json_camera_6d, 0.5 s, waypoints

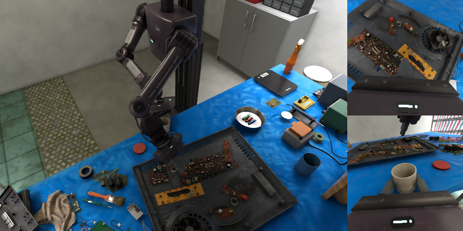R -47 54 1053, 26 87 -41, -96 19 -19, 53. L 30 203 811, 51 80 30, -59 59 -56, 0. Camera 1569, 0 -69 -73
{"right": {"position": [-0.047, 0.054, 1.053], "rotation": [0.085, -0.448, -0.890, -0.963, 0.194, -0.189], "gripper": 0.053}, "left": {"position": [0.030, 0.203, 0.811], "rotation": [0.625, -0.110, -0.773, -0.587, 0.586, -0.558], "gripper": 0.000}}

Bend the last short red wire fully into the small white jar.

{"right": {"position": [-0.047, 0.054, 1.052], "rotation": [0.085, -0.448, -0.890, -0.963, 0.194, -0.189], "gripper": 0.044}, "left": {"position": [0.026, 0.179, 0.791], "rotation": [0.624, -0.111, -0.773, -0.586, 0.588, -0.557], "gripper": 0.003}}
